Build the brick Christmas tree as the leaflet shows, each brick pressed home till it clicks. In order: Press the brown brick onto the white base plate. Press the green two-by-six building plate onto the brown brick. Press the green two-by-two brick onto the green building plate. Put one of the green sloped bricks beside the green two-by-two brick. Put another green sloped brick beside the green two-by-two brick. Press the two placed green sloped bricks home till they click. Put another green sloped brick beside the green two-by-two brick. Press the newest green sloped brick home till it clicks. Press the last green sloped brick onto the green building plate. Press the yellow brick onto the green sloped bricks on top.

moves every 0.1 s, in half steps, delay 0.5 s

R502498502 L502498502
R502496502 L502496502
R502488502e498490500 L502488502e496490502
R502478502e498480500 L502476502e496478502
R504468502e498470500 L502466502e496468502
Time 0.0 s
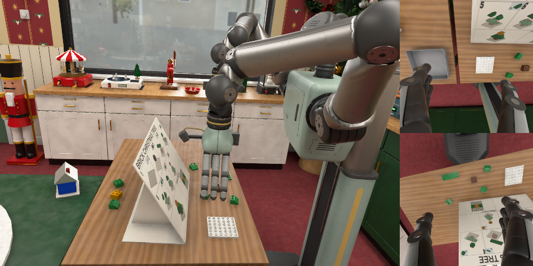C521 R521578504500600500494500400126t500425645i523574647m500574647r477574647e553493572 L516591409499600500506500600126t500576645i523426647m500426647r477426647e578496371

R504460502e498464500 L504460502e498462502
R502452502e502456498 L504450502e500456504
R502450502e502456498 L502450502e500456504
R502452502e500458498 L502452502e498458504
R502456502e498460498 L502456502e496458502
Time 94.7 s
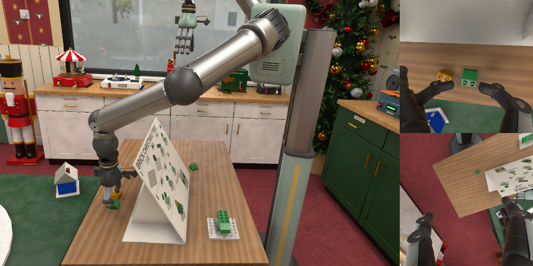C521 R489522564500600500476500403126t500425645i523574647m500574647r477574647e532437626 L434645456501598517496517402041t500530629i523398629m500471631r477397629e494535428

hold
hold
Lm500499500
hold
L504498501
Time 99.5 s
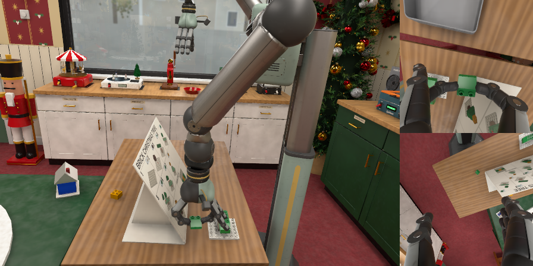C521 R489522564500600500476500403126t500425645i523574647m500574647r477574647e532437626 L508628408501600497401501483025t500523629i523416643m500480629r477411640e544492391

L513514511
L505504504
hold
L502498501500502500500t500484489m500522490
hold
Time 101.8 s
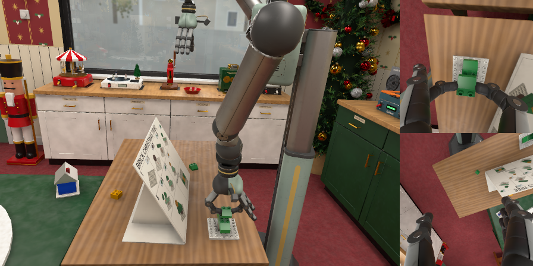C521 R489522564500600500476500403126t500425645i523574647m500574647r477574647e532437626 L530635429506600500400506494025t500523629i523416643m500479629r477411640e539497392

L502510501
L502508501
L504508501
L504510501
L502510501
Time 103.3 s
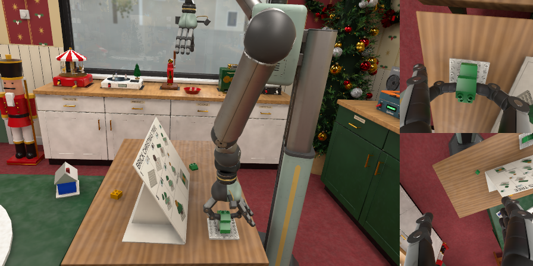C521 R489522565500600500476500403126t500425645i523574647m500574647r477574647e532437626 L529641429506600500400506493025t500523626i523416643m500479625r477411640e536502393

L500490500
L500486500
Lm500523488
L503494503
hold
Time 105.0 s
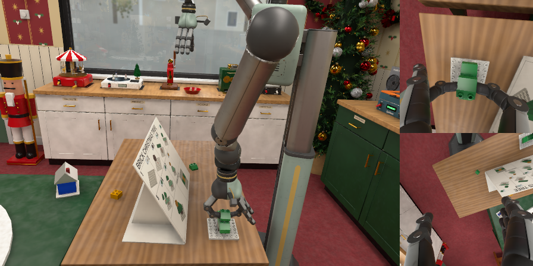C521 R489522565500600500476500403126t500425645i523574647m500574647r477574647e532437626 L529638429506600500400506494025t500523628i523416643m500480628r477411640e537500392

L504506501
L502506501
L502508501
L501510503
L501516503
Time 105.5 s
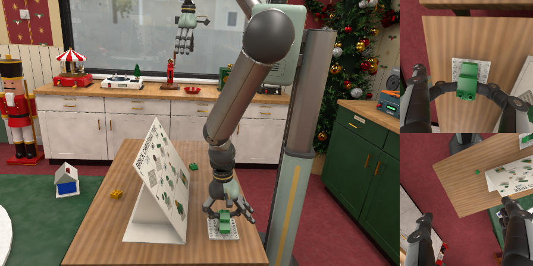C521 R488522564500600500476500403126t500425645i523574647m500574647r477574647e532437626 L529639428513599501401513496025t500523628i523416643m500480628r477411640e536501393

L502520501
L502522501
L504524501
Lt500488498m500524489
hold
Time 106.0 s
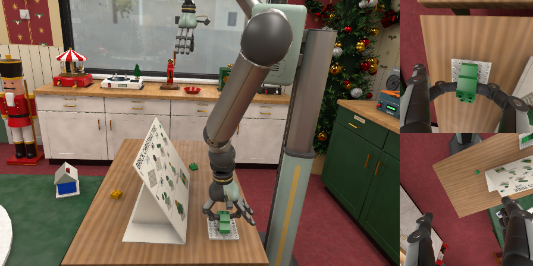C521 R489522565500600500476500403126t500425645i523574647m500574647r477574647e532437626 L529640428513599501401513496025t500523627i523416643m500480628r477411640e535503393

hold
L504504501
L504492501
L504488501
L504488501t500486494
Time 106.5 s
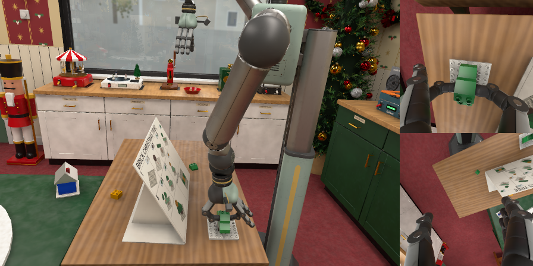C521 R489522565500600500476500403126t500425645i523574647m500574647r477574647e532437626 L529642428512599501401512496024t500520623i523416643m500478626r477411640e534504393

L504490501
hold
L501498503
hold
hold
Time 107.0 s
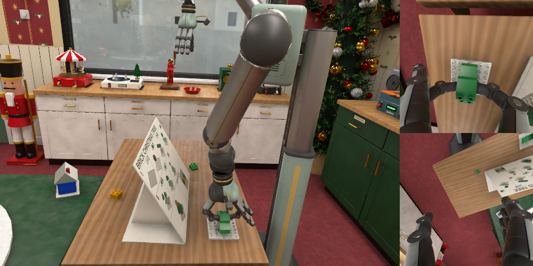C521 R488522564500600500476500403126t500425645i523574647m500574647r477574647e532437626 L529640428513599501401513496025t500523628i523416643m500480629r477411640e535503393

hold
hold
hold
hold
hold
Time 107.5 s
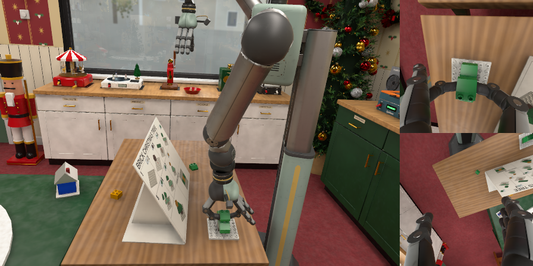C521 R489522565500600500476500403126t500425645i523574647m500574647r477574647e532437626 L529640428513599501401513496025t500522627i523416643m500480629r477411640e535502393

hold
L503500503499500508500
L502500505499500514500
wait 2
L502500501499500502500
hold
L502504501
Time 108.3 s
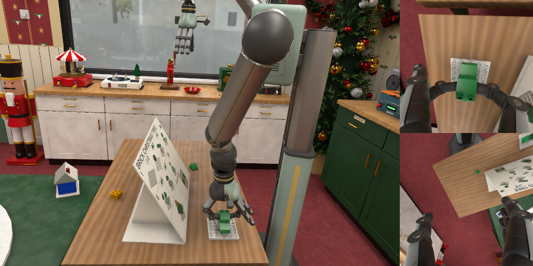C521 R488522564500600500476500403126t500425645i523574647m500574647r477574647e532437626 L529640429509600501400509496025t500522627i523416643m500480629r477411640e535502393

L502506501
L504508501
L503510503
L502514501
L502518501
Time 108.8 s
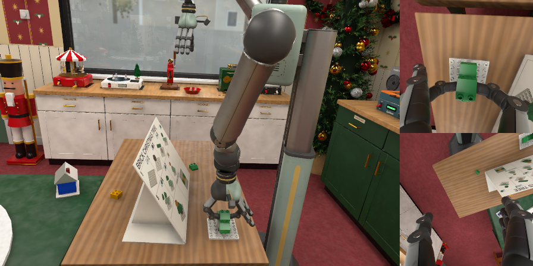C521 R488522564500600500476500403126t500425645i523574647m500574647r477574647e532437626 L529640429506600500400506496025t500522627i523416643m500480629r477411640e536502393

L504522501
L504524501t500487497
hold
hold
L504522501
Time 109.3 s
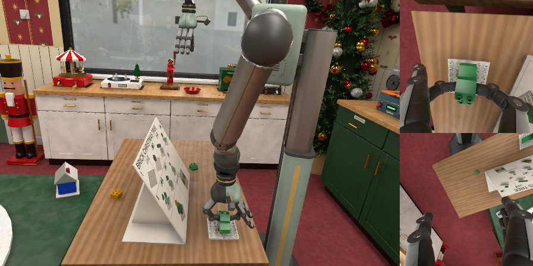C521 R489522565500600500476500403126t500425645i523574647m500574647r477574647e532437626 L529642429505600500400505496024t500521625i523416643m500479628r477411640e535503393

L504524501
hold
L506526502
hold
Lt500489501m500524493
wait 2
L506510502t500494500i500497499m500513498
L506500502t500500499i500499500m500502501
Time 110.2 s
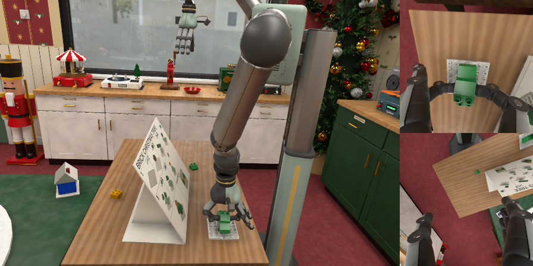C521 R489522565500600500476500403126t500425645i523574647m500574647r477574647e532437626 L529643429505600500400505496024t500520622i523416643m500478625r477411640e534504393

L504498501t500500499m500501500
Lt500500499i500502501m500501499
L504498501t500500499m500501499
L504496501t500501500i500501501m500500499r500499499
L502494501t500503502i500496498m500498500r500498498
L502492501t500503502
L502492501t500503502
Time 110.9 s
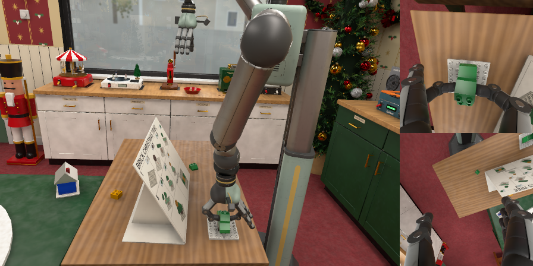C521 R488522564500600500476500403126t500425645i523574647m500574647r477574647e532437626 L529642429506600500400506496027t500523623i523415643m500477627r477411640e535503393

Lt500502501i500496497m500499501r500497499
Lt500503502i500493495m500498502r500493495
L502500501t500503503i500488491m500497503r500491493
Lt500498504i500485488m500499503r500490492
Lt500494503m500503502
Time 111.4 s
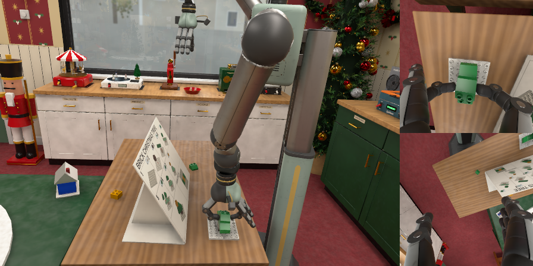C521 R489522565500600500476500403126t500425645i523574647m500574647r477574647e532437626 L529641429506600500400506496032t500525624i523413642m500475627r477410639e535502393

Lm500507501
Lm500510500
Lt500500501m500501500
Lt500497498i500497497m500508496r500502502
Lt500490494i500501500m500517490r500505504
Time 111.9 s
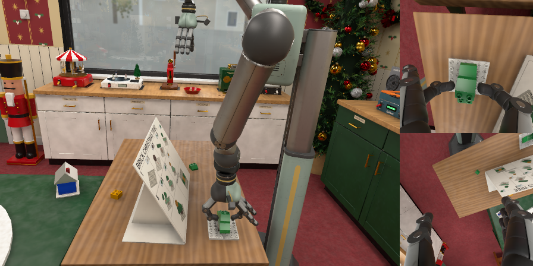C521 R489522564500600500476500403126t500425645i523574647m500574647r477574647e532437626 L529641429506600500400506496036t500527628i523404635m500473630r477399631e535502393

Lt500485491i500503503m500524485r500508506
Li500504503m500522487r500506505
L504502501t500484492i500504503m500524488r500506505
L504506501i500504503r500507505
L502512501t500485492i500505503
L502514501i500503502r500505503
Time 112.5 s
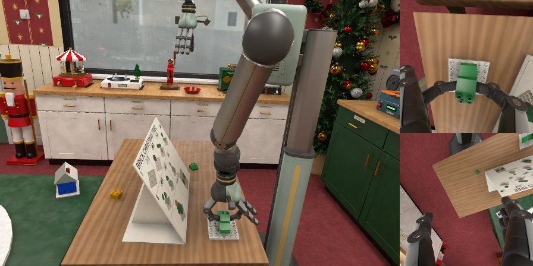C521 R489522564500600500476500403126t500425645i523574647m500574647r477574647e532437626 L529641429506600500400506496027t500523629i523403634m500479630r477399631e535502393

L502518501i500502501r500506503
L502520501i500503502m500523490r500506504
Lm500523490r500506503
hold
L500516500
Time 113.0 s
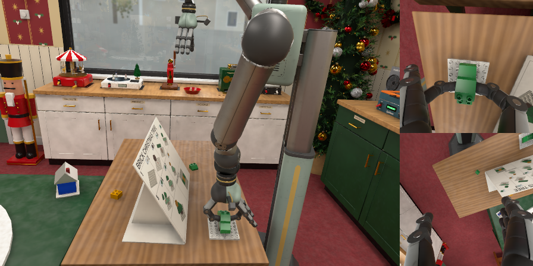C521 R489522565500600500476500403126t500425645i523574647m500574647r477574647e532437626 L529642429505600500400505496025t500522628i523410639m500479629r477410639e535503393

Lm500522492r500503501
Lr500504502
L500516500
L500518500
L502520501
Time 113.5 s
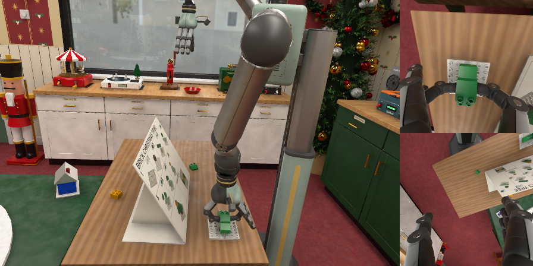C521 R489522565500600500476500403126t500425645i523574647m500574647r477574647e532437626 L529643429505600500400505496025t500523627i523414642m500480625r477418643e535503393

L502522501
hold
hold
Lm500521496
hold
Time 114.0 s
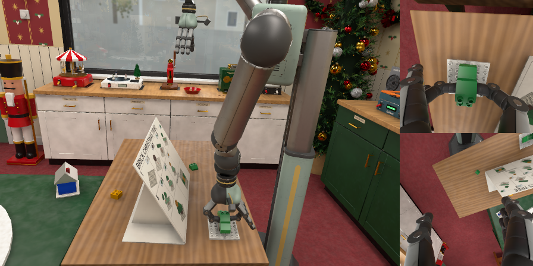C521 R489522565500600500476500403126t500425645i523574647m500574647r477574647e532437626 L529643429505600500400505496025t500523627i523414642m500479625r477422645e535504393

L500516500t500488496m500516498
L502510501t500496499m500507500
L502502501500500500500t500501500m500502501
L502500501m500501500
Lt500501500m500501500
L502500501m500501500
L501496503t500503500m500498500
L501488503499500502500t500508501i500495496m500493503r500492496
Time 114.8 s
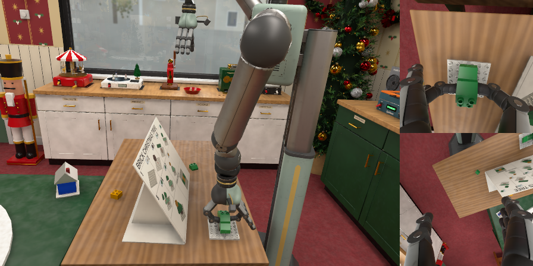C521 R489522565500600500476500403126t500425645i523574647m500574647r477574647e532437626 L529643429505600500400505496025t500524627i523414642m500480623r477422645e534504393

L502480501500500506500t500509501i500491494m500489505r500486492
L503480499502502507500t500506501i500487490m500491505r500483489
L504484501502502507500t500502501i500490492m500496503r500487491
L502490501r500488491
L502496501499500502500i500492493m500500501r500492494
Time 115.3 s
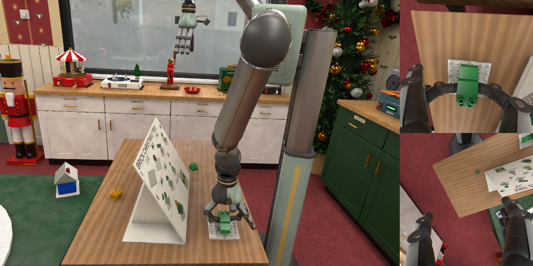C521 R489522564500600500476500403126t500425645i523574647m500574647r477574647e532437626 L530643429505600500400505496029t500526627i523414642m500479624r477422645e535503393

hold
Li500493494r500497498
Li500497497m500501500
L501498503500498500500t500496500m500505500
L499498504500496500500t500493500m500508500
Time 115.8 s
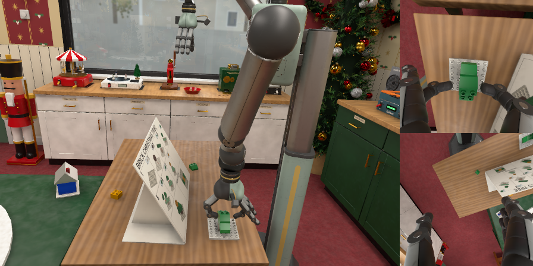C521 R489522564500600500476500403126t500425645i523574647m500574647r477574647e532437626 L530639428501600500400501497046t500533628i523405635m500469630r477403634e538499392

L497498503t500490500m500511500
Lt500488500m500511500
Lt500499499m500502499
Lt500496497i500504503m500509495r500502502
Lt500490494i500506505m500518489r500505504
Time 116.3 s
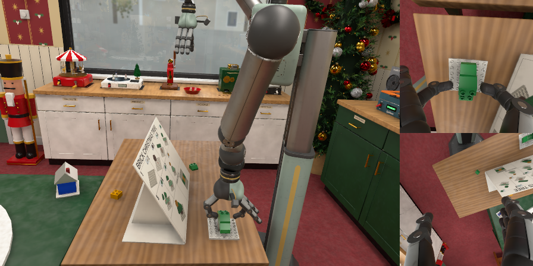C521 R489522564500600500476500403126t500425645i523574647m500574647r477574647e532437626 L529639428500600500400500496044t500533629i523398630m500470630r477397629e538499392

Lt500486492i500506505m500523486r500508506
Li500506505m500521488r500507505
Lt500484493i500506505m500524487r500506505
Li500507505r500507504
Lt500485493i500507504r500507504
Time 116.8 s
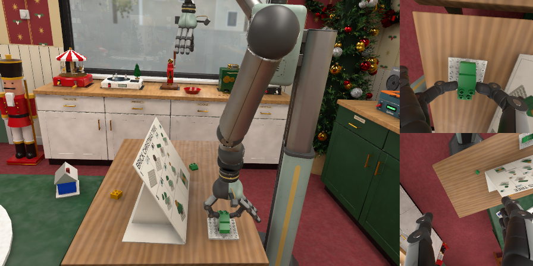C521 R489522564500600500476500403126t500425645i523574647m500574647r477574647e532437626 L529639429500600500400500495028t500525629i523399630m500479630r477398630e537499392

L502494501i500507504r500507504
L502492501i500507504r500507504
Re499498497 L502488501499504502500i500507504m500524485r500507504e512494498
L502486501499506502500i500507503r500507504e514492497
L502490501500504500500
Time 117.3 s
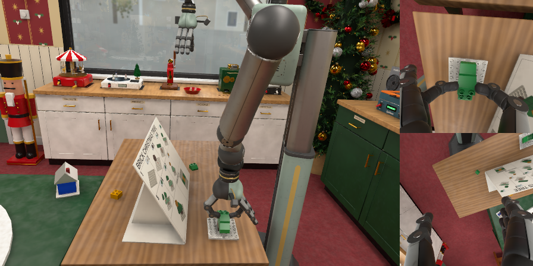C521 R489522564500600500476500403126t500425645i523574647m500574647r477574647e532437626 L529639429500600500400500495025t500523628i523408638m500480630r477408638e537499392

L504496501i500504501r500504501
hold
hold
L502502501
L504506501
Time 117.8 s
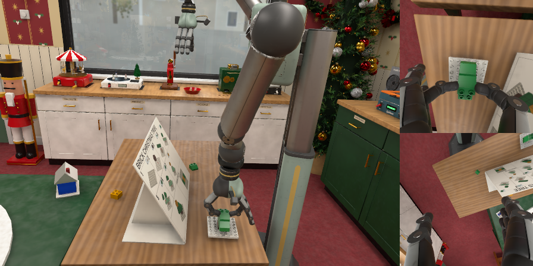C521 R489522564500600500476500403126t500425645i523574647m500574647r477574647e532437626 L529637429500600500400500498025t500523628i523419644m500480630r477419644e540497392

L504508501
L502508501
L502508501
L502508501
L504510501
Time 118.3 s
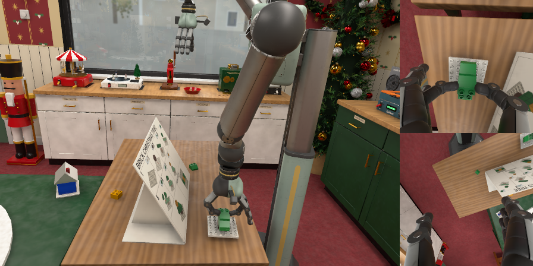C521 R488522564500600500476500403126t500425645i523574647m500574647r477574647e532437626 L529637429500600500400500498025t500523628i523423645m500480630r477423645e540498392

L504514501
L504516501
L504518501
L502518501
Lm500524488
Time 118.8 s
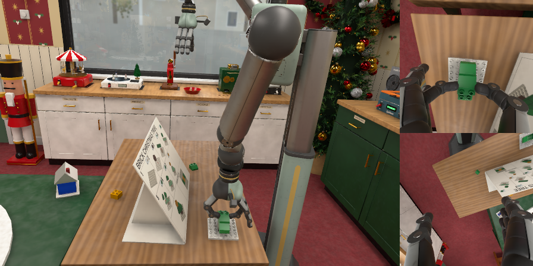C521 R489522564500600500476500403126t500425645i523574647m500574647r477574647e532437626 L529639429500600500400500498025t500523628i523423645m500480630r477423645e538499392

hold
hold
L502506501t500492497m500513495
L502500501t500500501m500501500
L502500501t500501500
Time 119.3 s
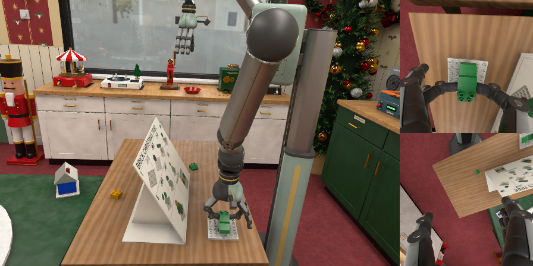C521 R489522565500600500476500403126t500425645i523574647m500574647r477574647e532437626 L529640429500600500400500498026t500524627i523423645m500480628r477423645e537501392

L504500501m500499500
L504498501t500501500
L504496501t500502500i500498499m500499500r500498499
L502490501t500506502i500494497m500495501r500494497
L502484501t500510501i500485492m500490501r500485492
L501478503t500508502i500486492m500491502r500486492
L502474507t500504501i500484490r500485490
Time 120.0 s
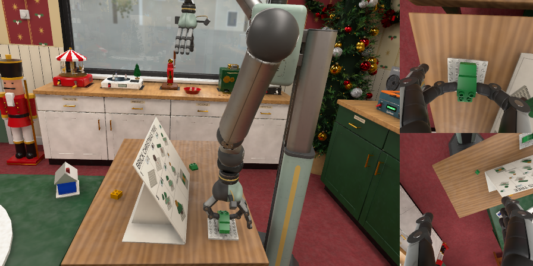C521 R488522564500600500476500403126t500425645i523574647m500574647r477574647e532437626 L529640428500600500400500498028t500525627i523423645m500478628r477423645e537500392

L499474523501498498500i500491494m500498501r500491494
L497478546502496494500i500494496r500494496
L493480577504494489500i500495496r500496498
L490482601508492484500i500495496r500496497
L489484610509490482500r500497497
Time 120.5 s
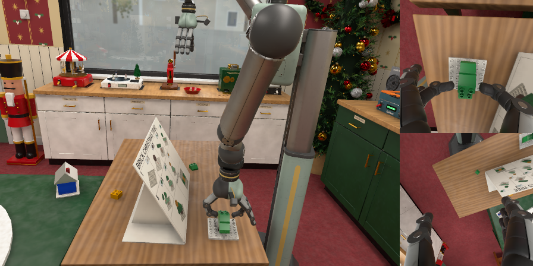C521 R489522564500600500476500403126t500425645i523574647m500574647r477574647e532437626 L529637429500600500400500498044t500533629i523411639m500470629r477411639e539498392

L490488612507490481500
L492492613508490480500
L492496613508488480500r500498498e414566550
L491500615506486479500
L491504617504484480500r500498498
